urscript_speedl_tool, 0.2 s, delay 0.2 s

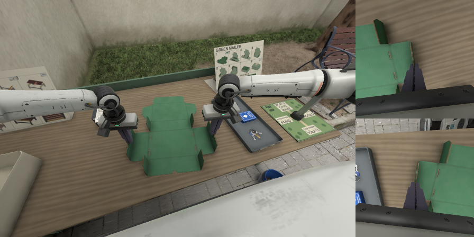R 170 482 321, 4 100 1, -99 4 -10, 2. L -229 500 284, -4 100 0, -99 -4 -10, 2. Base. Camera 566, 0 77 64, 100 0 0

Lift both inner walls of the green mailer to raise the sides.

speedl(in_tool([-0.008, 0.035, -0.034, 0.35, 0.01, 0.00]), a=5) # right
rq_move(255) # right
speedl(in_tool([-0.002, -0.026, -0.039, -0.37, 0.02, 0.00]), a=5) # left
rq_move(254) # left
set_base([0.000, 0.000, 0.00])
